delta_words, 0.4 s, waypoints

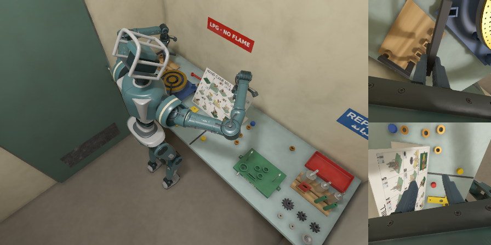R 301 980 800, 1 100 0, -46 0 -89, 46. L -174 1101 1437, -4 100 2, -33 0 -95, 12. Base. Camera 2153, -1 83 56, 100 2 0

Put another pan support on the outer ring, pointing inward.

R right 0 L right 35 up 9 near 39 tipnear 1 cw 38 tipright 1 close 12 B500500500
